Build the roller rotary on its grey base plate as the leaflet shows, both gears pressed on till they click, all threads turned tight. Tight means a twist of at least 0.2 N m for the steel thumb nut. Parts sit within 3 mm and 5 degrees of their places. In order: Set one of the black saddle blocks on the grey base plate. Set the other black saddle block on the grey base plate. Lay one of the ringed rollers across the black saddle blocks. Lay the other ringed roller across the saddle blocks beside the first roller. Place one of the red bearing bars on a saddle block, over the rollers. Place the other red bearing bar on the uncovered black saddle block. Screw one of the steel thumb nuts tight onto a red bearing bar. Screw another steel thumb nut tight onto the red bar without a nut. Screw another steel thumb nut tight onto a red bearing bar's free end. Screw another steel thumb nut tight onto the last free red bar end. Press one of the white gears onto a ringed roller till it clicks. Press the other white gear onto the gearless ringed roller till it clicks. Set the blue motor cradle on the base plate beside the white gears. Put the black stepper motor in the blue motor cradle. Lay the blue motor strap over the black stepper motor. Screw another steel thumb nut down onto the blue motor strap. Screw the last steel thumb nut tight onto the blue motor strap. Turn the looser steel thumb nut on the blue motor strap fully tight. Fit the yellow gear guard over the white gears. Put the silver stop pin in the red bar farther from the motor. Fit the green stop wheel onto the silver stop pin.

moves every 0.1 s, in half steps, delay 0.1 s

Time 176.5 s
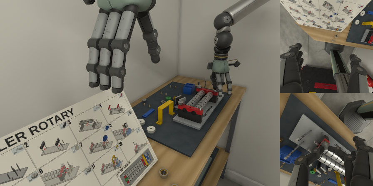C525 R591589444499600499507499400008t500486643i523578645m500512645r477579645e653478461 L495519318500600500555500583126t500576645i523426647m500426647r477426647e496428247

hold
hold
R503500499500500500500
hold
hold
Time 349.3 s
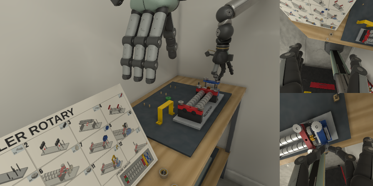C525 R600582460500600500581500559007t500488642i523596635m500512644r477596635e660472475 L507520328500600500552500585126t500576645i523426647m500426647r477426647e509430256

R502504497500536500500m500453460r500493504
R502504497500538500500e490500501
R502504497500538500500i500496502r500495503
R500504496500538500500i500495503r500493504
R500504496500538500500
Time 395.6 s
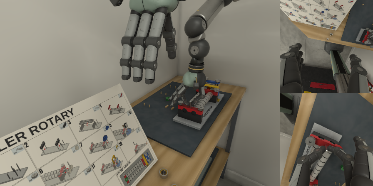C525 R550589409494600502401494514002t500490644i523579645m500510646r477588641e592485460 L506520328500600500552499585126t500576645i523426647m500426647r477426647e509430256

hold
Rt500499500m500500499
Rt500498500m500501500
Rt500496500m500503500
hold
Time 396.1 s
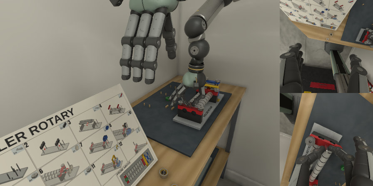C525 R550590409494600502401494514008t500487644i523579645m500513646r477588640e592485460 L506520328500600500552500585126t500576645i523426647m500426647r477426647e509430256

Ri500506497r500502499
Rt500498500i500513492r500509494
R503488499t500498500i500514492m500501500r500510492
R503474499i500513491r500509492
R499462513500502500500i500512491r500507494e505474508
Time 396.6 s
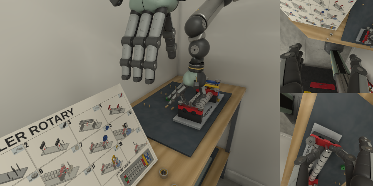C525 R550588409494600502401494514013t500484644i523592638m500515646r477595636e592484460 L506520328500600500552500585126t500576645i523426647m500426647r477426647e509430256

R493458535500506500500t500499500i500505496m500501500e516466517
R484468565500512500500t500495500i500505496m500505500r500506495e528468524
R476486593498518499500t500492500i500504497m500508500r500507494
R471498609497524498500t500489500i500504496m500510500r500504496
R469500617498528496500t500490500m500510500
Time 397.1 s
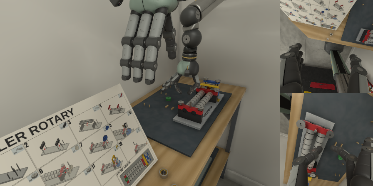C525 R544581428496600501404495528027t500477644i523600632m500522646r477602630e600477466 L506520328500600500552499585126t500576645i523426647m500426647r477426647e509430256

R472504612499528497500i500504496r500501499
R470508611499530497500i500502498e502498501
R473526603499530497500
R472548596499528497500
R484570570499524497500
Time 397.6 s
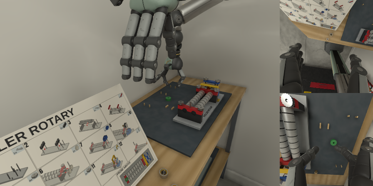C525 R536587457499600500415500552041t500470644i523598633m500529646r477603629e600480466 L507520328500600500552500585126t500576645i523426647m500426647r477426647e509430256

R489582545500522500500i500503498
R496574526502516501500
R498554515502510501500i500504496
R500528507i500503497
R502510501
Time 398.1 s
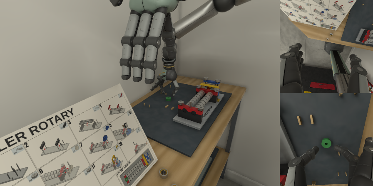C525 R534603465500600500422500563041t500470644i523600631m500529646r477603629e596489461 L506520328500600500552500585126t500576645i523426647m500426647r477426647e509430256

hold
Ri500501499
hold
R503506499
R502516497501500498500
R500522496
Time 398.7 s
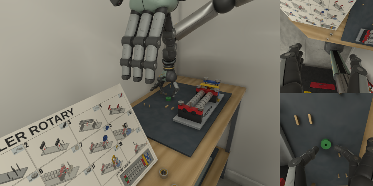C525 R534605465500600500422500563041t500470644i523602629m500529646r477603629e595491460 L506520328500600500552500585126t500576645i523426647m500426647r477426647e509430256

R500522496
R504516498t500503500m500497500e488506488
Rt500504500m500495500
hold
R503498499t500504500m500496500
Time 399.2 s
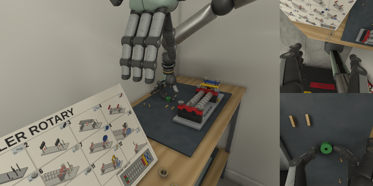C525 R534609464501600500422500563036t500473644i523603629m500526646r477603629e593493458 L506520328500600500552500585126t500576645i523426647m500426647r477426647e509430256

Rt500504500m500496500
Rt500504500m500496500
Rt500501500m500498499
Rt500504499i500497503m500492498r500497503
Rt500508497i500494505m500486495r500494505
Rt500509497i500494505m500484495r500494505
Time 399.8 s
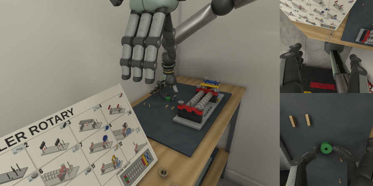C525 R534609465501600500422500563029t500476645i523602629m500522646r477603629e593493458 L506520328500600500552500585126t500576645i523426647m500426647r477426647e509430256

R503490499t500511497i500494505r500494505
R503478499t500510497i500494505m500485495r500494505
R502458497500496500500i500493505r500494505
R503438490500488500500i500493505r500493505
R507416485500474500500i500493504
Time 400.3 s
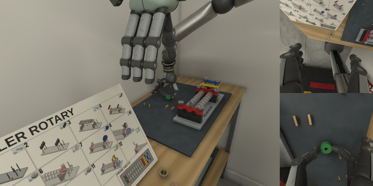C525 R534605464501600500421500562027t500476644i523593637m500521646r477594637e594490459 L506520328500600500552500585126t500576645i523426647m500426647r477426647e509430256

R508400479500462500500i500493504
R512396465500452500500i500494503r500498501e517428522
R517400449498444499500i500494503r500498501
R522420429499440497500i500494503r500497501
R524442410498438499500i500495502r500496502
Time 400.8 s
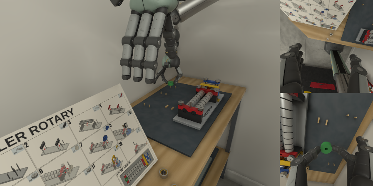C525 R536578455500600501403500523027t500477644i523583643m500521646r477587641e601471467 L507520328500600500552500585126t500576645i523426647m500426647r477426647e509430256

R529466398498438499500i500496502r500496502
R532484393501438498500r500495503e475482487
R531498390501440498500
R531506390498444499500
R531516399498450499500
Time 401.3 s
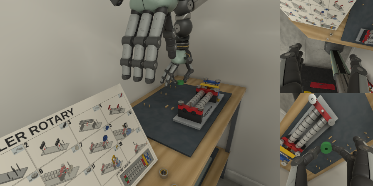C525 R543572430500600501404500471027t500477644i523578645m500521646r477582644e597467465 L506520328500600500552500585126t500576645i523426647m500426647r477426647e509430256

R527528413498460499500
R521534435498472499500
R514532462498482499500
R507520485
R503508495499498502500
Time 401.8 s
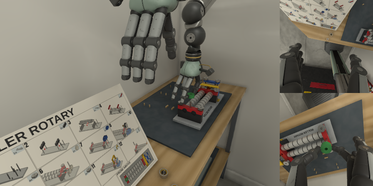C525 R549579409501600501420501440027t500477644i523578645m500521646r477581644e588473459 L506520328500600500552499585126t500576645i523426647m500426647r477426647e509430256

hold
hold
hold
R503502502
R503506502
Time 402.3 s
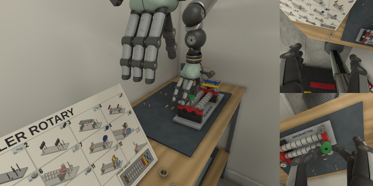C525 R549580409500600500420500440027t500477644i523578645m500521646r477581644e588473459 L506520328500600500552500585126t500576645i523426647m500426647r477426647e509430256

R505508503
R503508502e497498498
R504506500
R503504499
R503506499
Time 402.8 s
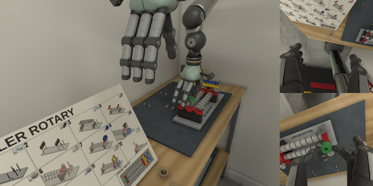C525 R549582409500600500420500440027t500477644i523578645m500521646r477581644e588474459 L506520328500600500552500585126t500576645i523426647m500426647r477426647e509430256

R503508499
R503510499
R502510501
R502510501
R504510500
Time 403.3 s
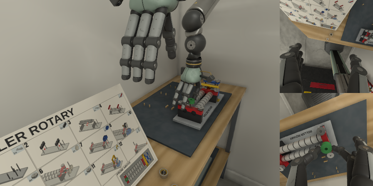C525 R549585409500600500420500440027t500477644i523578645m500521646r477581644e588476458 L506520328500600500552499585126t500576645i523426647m500426647r477426647e509430256

R504510500
R503510499
R503510499
R502510501
R502510501
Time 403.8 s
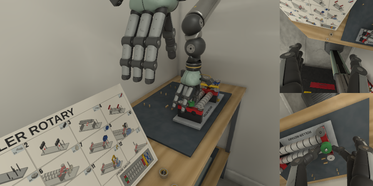C525 R549588409500600500420500440027t500477644i523578645m500521646r477581644e587478458 L506520328500600500552500585126t500576645i523426647m500426647r477426647e509430256

R503510499
R503510499
R503508499
hold
hold
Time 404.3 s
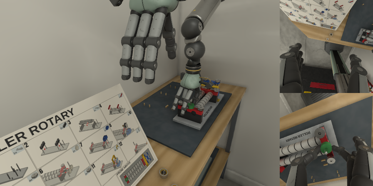C525 R549591409500600500420500440027t500477644i523578645m500521646r477581644e587480457 L506520328500600500552500585126t500576645i523426647m500426647r477426647e509430256

Rt500508498m500489497
Rt500503499m500496499
R503486499499502502500t500499500m500501500
R503466499
R503440502t500499500
R503420502t500499500m500500499e503448507
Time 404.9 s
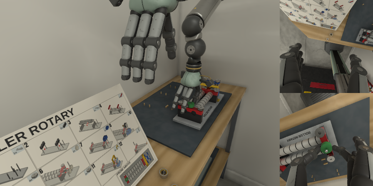C525 R549588409500600500419500441030t500475644i523578645m500523646r477581644e588478458 L506520328500600500552499585126t500576645i523426647m500426647r477426647e509430256

R502408501t500497500m500502500e503438507
R503408499t500496500m500503500
R503428499
R503452499t500498500i500512494m500503500r500511494
R502476501501500498500i500516491r500516490
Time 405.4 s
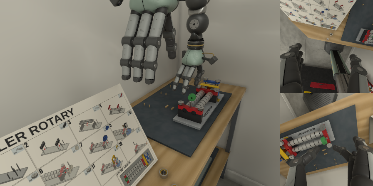C525 R549566409499600500419499441036t500472644i523578645m500525646r477581644e591464461 L506520328500600500552499585126t500576645i523426647m500426647r477426647e509430256

Ri500515491r500515490
Ri500512492r500508494
Ri500511492
Rr500504497
hold
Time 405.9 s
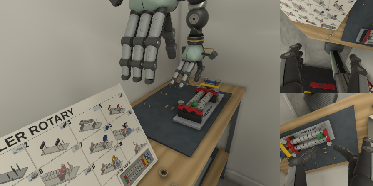C525 R549563409500600500419500441038t500471644i523598633m500527646r477595635e591462461 L506520328500600500552500585126t500576645i523426647m500426647r477426647e509430256

Ri500503497r500504497
R511504505501496503500t500497501m500503501r500505496
R525510517505490508500
R537526527509480512500t500497500i500503497
R544546531513470517500m500501500
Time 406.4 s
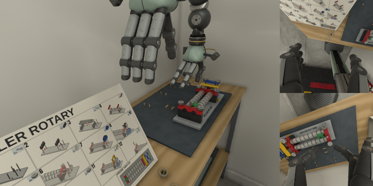C525 R551564411498600502422499438042t500470645i523600631m500529647r477601631e593463462 L506520328500600500552499585126t500576645i523426647m500426647r477426647e509430256

R538562526517464522500
R524572515518464520500e512548507
R515570507516472517500e501544498
R506556501510484511500e499538497
R503536499
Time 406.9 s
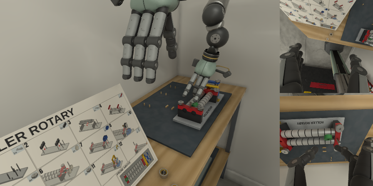C525 R559581416480597512443498418044t500468645i523600631m500530647r477602629e598473466 L507520328500600500552500585126t500576645i523426647m500426647r477426647e509430256

hold
R503500499500500500500
hold
hold
R501502498
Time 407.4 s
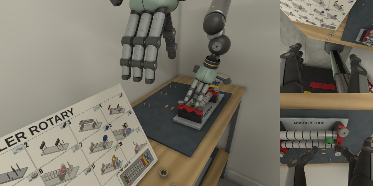C525 R559585416478597513445499416044t500468645i523600631m500530647r477602629e598476465 L506520328500600500552500585126t500576645i523426647m500426647r477426647e509430256

R501506498
R503510499
R503510499
R503510499
R503510499
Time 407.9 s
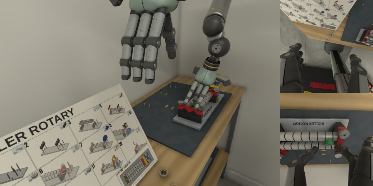C525 R559588416478597513445499416044t500468645i523600631m500530647r477602629e598478465 L506520328500600500552500585126t500576645i523426647m500426647r477426647e509430256

R503510499
R503508499
R503508499
R505504503
R506502509
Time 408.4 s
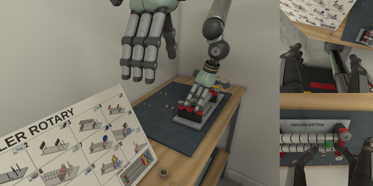C525 R559590416478597513445499416044t500468645i523600631m500530647r477602629e598480465 L506520328500600500552500585126t500576645i523426647m500426647r477426647e509430256

R507500511
R508502510
R508502510
R508502510
R507502511
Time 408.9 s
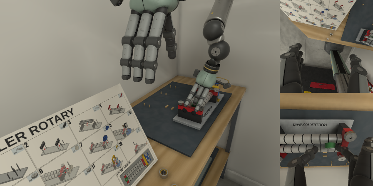C525 R560591419478597513445499416045t500468645i523600631m500531647r477602629e602480467 L506520328500600500552499585126t500576645i523426647m500426647r477426647e509430256

R507500511
R507500511
hold
hold
hold
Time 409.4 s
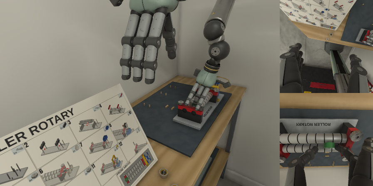C525 R561591421478597513445499416045t500468645i523600631m500531647r477602629e604480468 L506520328500600500552500585126t500576645i523426647m500426647r477426647e509430256

hold
hold
R503498499498500499500i500502498
R500498500494498491500t500501500m500497499
R497498501486498484500t500505499i500501499m500492498r500498501
